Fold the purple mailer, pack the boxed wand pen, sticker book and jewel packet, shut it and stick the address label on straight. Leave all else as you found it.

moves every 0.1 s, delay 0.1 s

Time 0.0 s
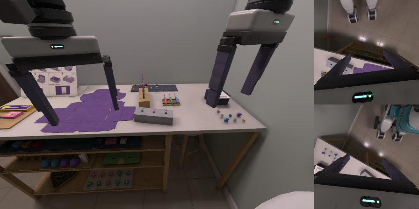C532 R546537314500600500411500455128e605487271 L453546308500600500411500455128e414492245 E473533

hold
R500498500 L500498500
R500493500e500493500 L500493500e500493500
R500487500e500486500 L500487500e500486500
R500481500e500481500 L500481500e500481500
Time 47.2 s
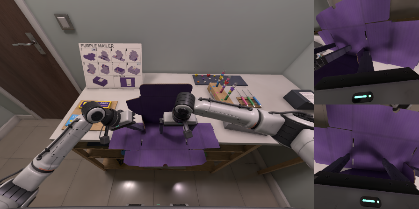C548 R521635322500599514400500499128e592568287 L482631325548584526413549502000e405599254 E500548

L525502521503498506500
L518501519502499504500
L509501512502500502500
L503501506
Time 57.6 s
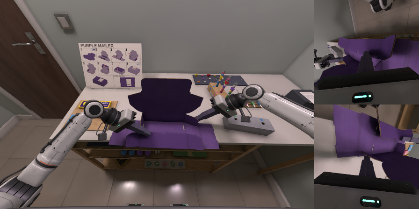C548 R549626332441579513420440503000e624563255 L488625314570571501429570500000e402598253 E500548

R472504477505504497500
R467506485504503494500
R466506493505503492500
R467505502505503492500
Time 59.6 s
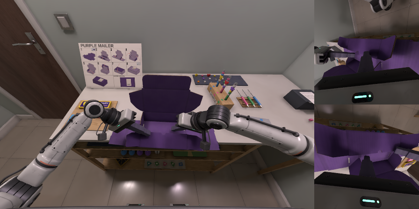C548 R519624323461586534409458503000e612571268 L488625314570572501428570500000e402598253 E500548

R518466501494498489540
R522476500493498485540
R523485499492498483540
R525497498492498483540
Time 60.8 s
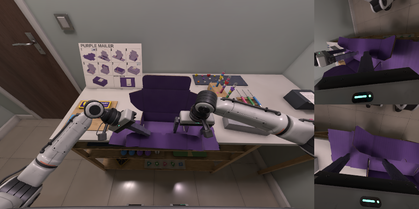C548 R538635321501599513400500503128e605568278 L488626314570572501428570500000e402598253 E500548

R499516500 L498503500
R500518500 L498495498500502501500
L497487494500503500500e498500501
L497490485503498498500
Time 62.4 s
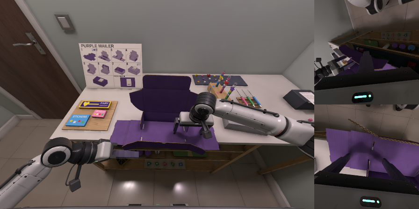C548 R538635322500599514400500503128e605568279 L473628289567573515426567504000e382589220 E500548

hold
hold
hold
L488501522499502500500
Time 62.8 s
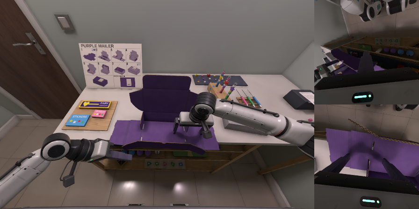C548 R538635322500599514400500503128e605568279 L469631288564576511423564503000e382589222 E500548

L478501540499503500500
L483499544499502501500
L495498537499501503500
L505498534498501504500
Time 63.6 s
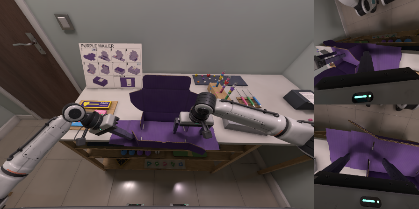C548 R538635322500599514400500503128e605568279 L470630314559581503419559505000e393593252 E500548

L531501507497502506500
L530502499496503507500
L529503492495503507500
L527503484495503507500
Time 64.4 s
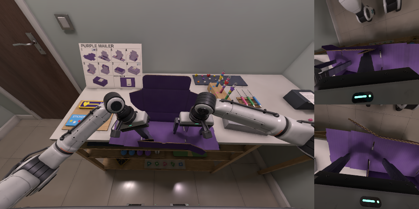C548 R538635322500599514400500503128e605568279 L490631308542590491410542505000e410595267 E500548

hold
hold
L501501503
L503500508
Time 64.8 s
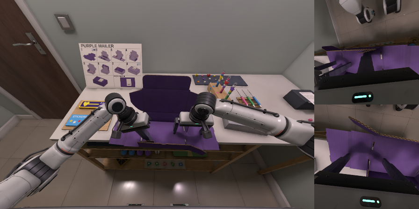C548 R538635322500599514400500503128e605568279 L491631307542590490410543505000e410595267 E500548

L506500515
L509501524
L510498529
L505481518
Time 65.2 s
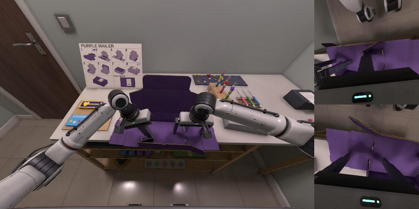C548 R538635322500599514400500503128e605568279 L494631315542590489410543505000e416592273 E500548

L498464503
L493458490e487484511
L491462482500499501500e475478510
L487479472502499502500e471487497
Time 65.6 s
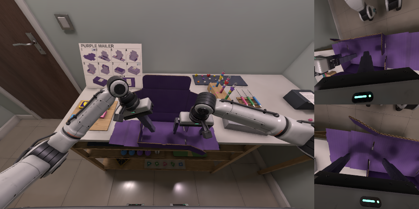C548 R538635322500599514400500503128e605568279 L493615314542590490410543505000e411585278 E500548

L484495465504498502500
L483503461505498502500
L484507464505498502500
L488520475503498501500
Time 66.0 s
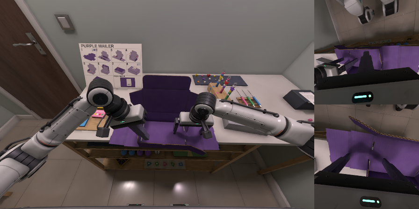C548 R538635322500599514400500503128e605568279 L486612299540592499408540505000e399587269 E500548

L494531488501499501500
L498524504
L500510517500500500500
L501503518
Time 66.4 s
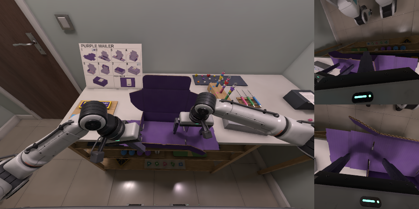C548 R538635322500599514400500503128e605568279 L483621295539592502408538505000e396589263 E500548

L498502511
L483501499
L467501490
L456501492
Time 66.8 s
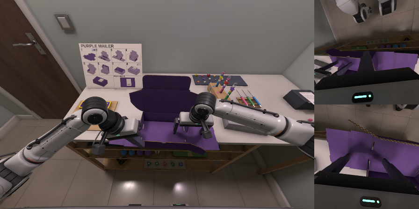C548 R538635321500599514400500503128e605568278 L478622297539592502408539505000e390586259 E500548

L452502501
L451506510498501501500
L452510515498501502500
L453512518498501503500
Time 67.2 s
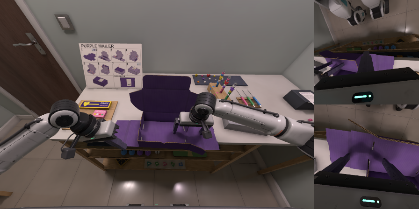C548 R538635322500599514400500503128e605568279 L458623298538592501408538505000e376577248 E500548

L454512519498500503500
L454513519498500503500
L457512517498501503500
L474507512
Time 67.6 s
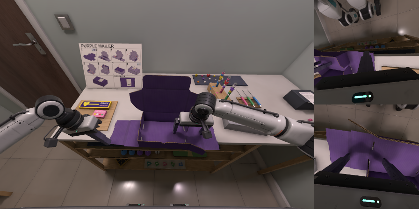C548 R538635322500599514400500503128e605568279 L437628305535594499406535505000e372571245 E500548

L491503506
hold
hold
hold
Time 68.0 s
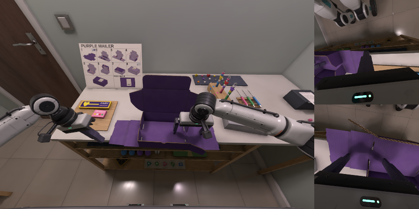C548 R538635322500599514400500503128e605568279 L433629307534594498406534505000e371570245 E500548

hold
L501502501
hold
hold
hold
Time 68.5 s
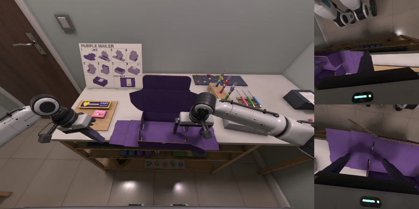C548 R538635322500599514400500503128e605568279 L433629307534594498406534505000e371570244 E500548

L511486514500500497500
L521471525500499494500
L525465529499499493500
L525467530499500493500
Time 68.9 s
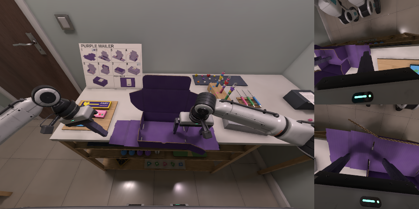C548 R538635322500599514400500503128e605568279 L440619315540591498409541504000e376573253 E500548

L524470533499500494500
L522475537499500496500
L519482542500500498500
L517488546
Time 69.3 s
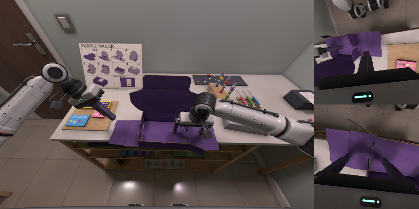C548 R538635322500599514400500503128e605568279 L449607330546589497412546505000e386573269 E500548

L515491548
L516492547
L521493543
L528494535
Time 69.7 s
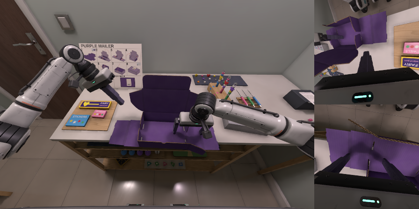C548 R538635322500599514400500503128e605568279 L457603349547588497412547505000e401567285 E500548

L538498520
L542501504
L528502482
L508502466
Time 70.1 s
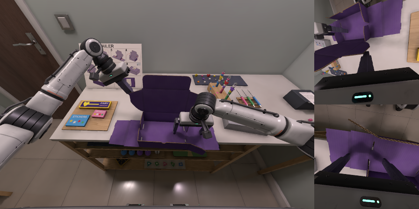C548 R538635321500599514400500503128e604568279 L472601350546589498411546505000e409568289 E500548

L498503469
L496503483
L485503501
L471504513
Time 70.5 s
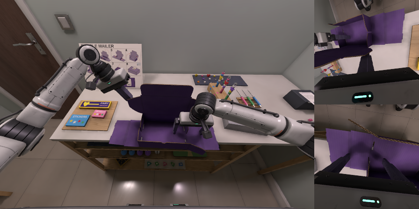C548 R538635322500599514400500503128e605568279 L469602342546589498411546505000e402571284 E500548

L461505511
L457507500
L463513484
L471518472
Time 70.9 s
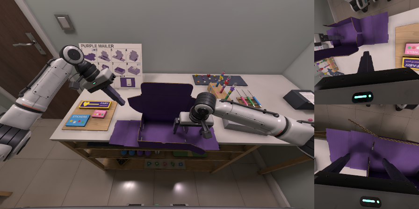C548 R538635322500599514400500503128e605568278 L452604341547588498412547505000e394571278 E500548

L477521466e469508464
L479520464
L480521463
L481522464
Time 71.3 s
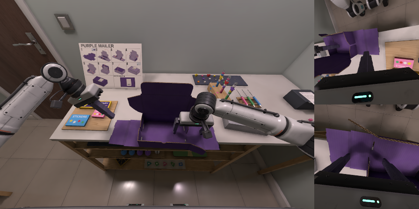C548 R538635322500599514400500503128e605568279 L443613325546589499411546505000e381574261 E500548

L482527467499500503500
L483532470499500506500
L485537473499500509500
L487537477500500510500
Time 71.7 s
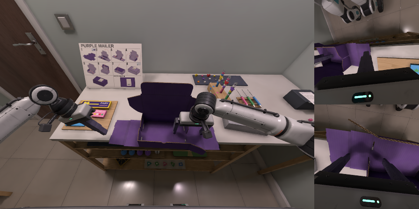C548 R538635322500599514400500503128e605568279 L435626310539592499408539504000e373572247 E500548

L492524488500500506500
L497509497
hold
hold
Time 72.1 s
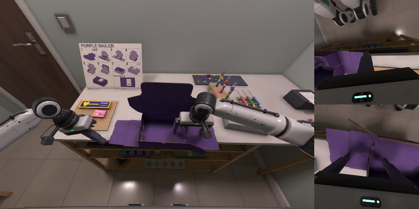C548 R538635322500599514400500503128e605568279 L433632307534594499406534504000e372572243 E500548

L508523502
L515539501499501501500
L514519501
L510486501
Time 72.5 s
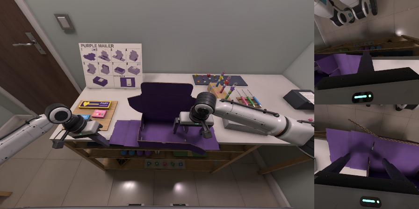C548 R538635321500599514400500503128e605568278 L437640307533594498406534505000e375577245 E500548

L509468501
L514463501500500501500
L520461504500500505500
L526460507500500508500
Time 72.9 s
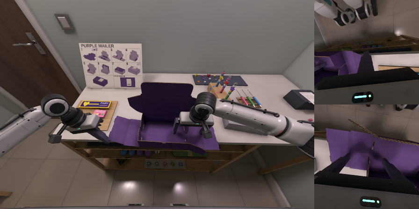C548 R538635322500599514400500503128e605568279 L442625307529596498404529505000e376575251 E500548

L531462512501500510500e526498549
L535465516501500512500e530485558
L538471518501500513500e534474562
L540477517501500513500e538468558
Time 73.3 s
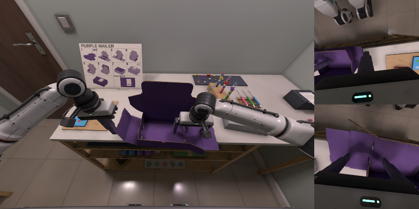C548 R538635322501599514400500504128e605568279 L456610312512599499401512505000e389569275 E500548

L543484515500500511500e541467550
L544490515500500507530e540467540
L536497516500500503500e531474527
L522502516501500501540e517483514
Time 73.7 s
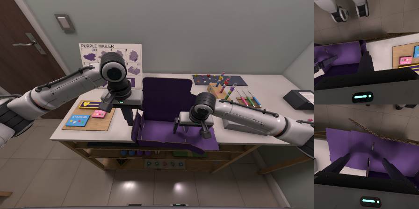C548 R538635322501599514400500504128e604568279 L472605318499600499400499506000e405556292 E500548

L516510513501500499540e512494507
L516516510500500499540
L517519506500500499522
L518519503
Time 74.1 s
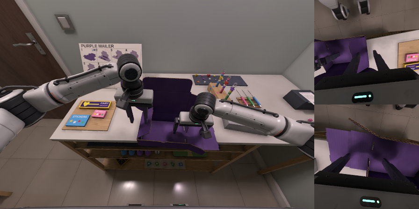C548 R538635322501599514400500504128e605568279 L479610321499600500400499506055e411556295 E500548

L514518502
L508518501
L502516501
L499514501500500500494
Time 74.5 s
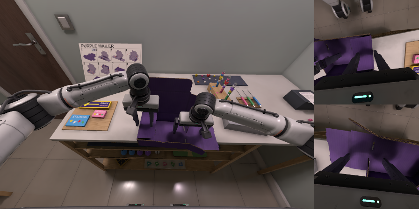C548 R538635322501599514400500504128e605568279 L483617321500600500400500506055e414559295 E500548

L499514501
L499515501499500500487
L499515502
L500516501500500500488
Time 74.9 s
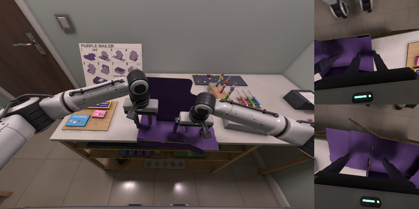C548 R538635322501599514400500504128e605568279 L482622322499600500400499505044e413561294 E500548

L499516501
L500516501499500499488
L499514501
L500511501499500500500
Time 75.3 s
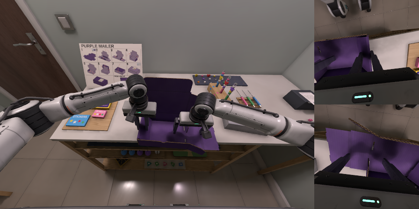C548 R538635322501599514400500504128e605568279 L480626322499600500400499506028e412563293 E500548

L500506501500500506503
L500500501500499513500
L500499501501499516500
L500499501501500516500e531485513
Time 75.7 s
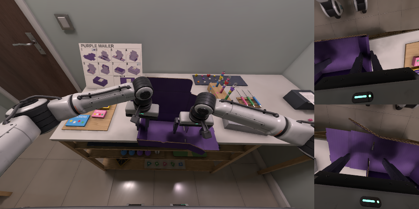C548 R538635322501599514400500504128e605568278 L479627321484599501401484505033e420562296 E500548

L498500501501500516496e529481512
L498500501501500514490e527482510
L498500501500500508500e515487506
L497500501499499503490
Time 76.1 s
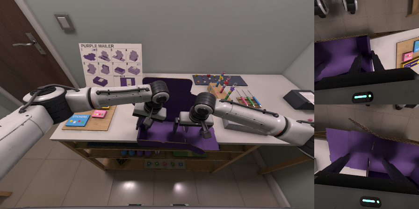C548 R538635322501599514400500504128e604568279 L478626322467594503406467506034e429555300 E500548

L497500501499499502490e503494502
L497501501499499503490
L497501501499499503490
L497501501499499503490
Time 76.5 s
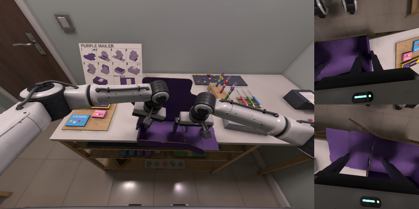C548 R538635322501599514400500504128e604568279 L477626322467595502406467505028e428553300 E500548

L497501501500499502490
L498502501500499502490
L499502501499499502490
L500503501499500502490
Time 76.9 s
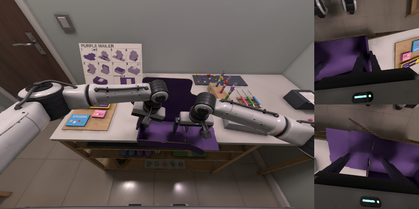C548 R538635322501599514400500504128e605568279 L477626322467594502406467505020e427553300 E500548

L501503501499500502490
L501503501500499502490
L501503501500499501490
hold
hold
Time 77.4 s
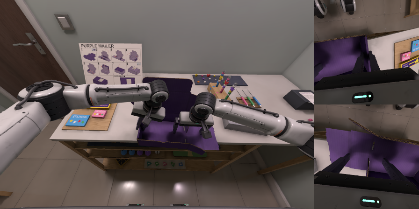C548 R538635322501599514400500504128e605568279 L476626322467594502406467506019e427553300 E500548

L501506501500499502504
L500509501
L500512501
L499515501
L499517501
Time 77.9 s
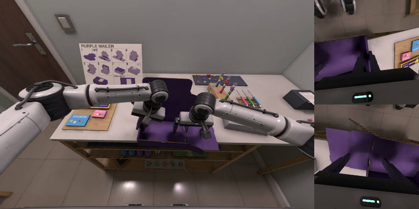C548 R538635322501599515400500504128e605569279 L476626322466594503406466505020e428553300 E500548

L499517501499499501504
L499517501499499501504
L500515501499499501504
hold
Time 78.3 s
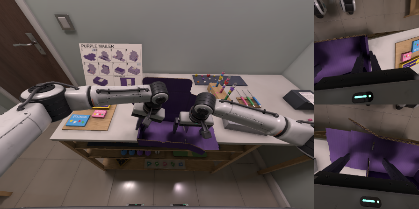C548 R538635322501599515400500504128e605569279 L476628322466594502406466506023e428554300 E500548

L500512500500499501504
hold
hold
L500503500499499501510
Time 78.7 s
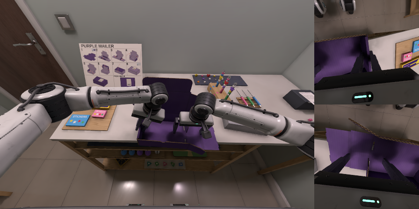C548 R538635322501599514400500504128e605568279 L476628322466594503406466505023e428554300 E500548

L501495500499500500508
L503486503500500494500
L505484504499500488500
L505484504498501485500
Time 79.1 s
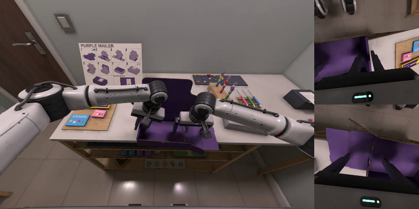C548 R538635322501599514400500504128e604568279 L477625322472596502404472505031e423553299 E500548

L506485504498501485500
L506485504499501485500
L507486504499501486500
L513492502499500491500
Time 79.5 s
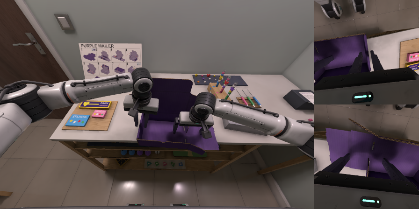C548 R538635322501599514400500504128e605568279 L479617323494600501400494507031e412552296 E500548

R500514498 L518500501499500497500e508499503
R502496497500499502500 L514510500e510501503
R506477495500499504460 L504517501
R515467492501500510460 L500514500
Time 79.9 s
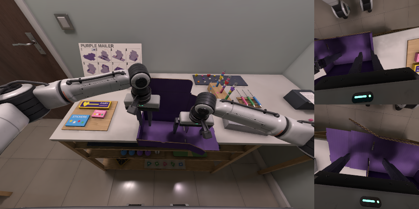C548 R539633320499599513400499504128e607566276 L484618322499600500400499508032e414552296 E500548

R523474487500500516460 L499511500
R528484485500500519460 L499503500
R528487484500501519460 L497495500500500499500
R527488482500501519460 L487495501506500498500
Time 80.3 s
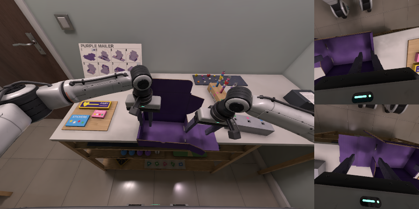C548 R549623314476596515403475504088e626557256 L484617322498600500400498508032e414552296 E500548

R526489479501501518460 L479502501510500498500
R518496470501501517460 L483520501507500499500
R508504460500501515460 L494531501503500500468
R501510454500501513500 L499523500
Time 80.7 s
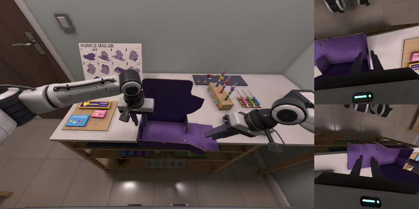C548 R558620303452586516413451505010e636541233 L478622323500600510400500507031e407555292 E500548

R494513453500500512500 L500509500
R484516459500500510500
R475519470500500508500
R465520489
